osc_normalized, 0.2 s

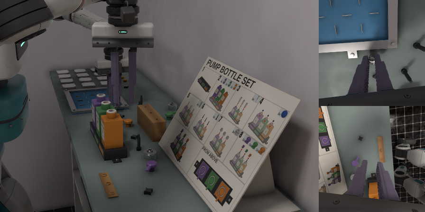R 391 -240 229, 0 0 -100, -99 14 0, 21. L 407 281 37, 0 0 -100, 98 22 0, 13. Base. Camera 307 -1092 509, 18 93 -33, 98 -18 2

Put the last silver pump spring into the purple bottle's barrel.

[0.000, 0.000, 0.000, 0.000, 0.000, 0.000, 0.67, -0.027, -0.103, 0.201, 0.000, 0.000, 0.000, 0.87, 0.000, 0.000, 0.000]
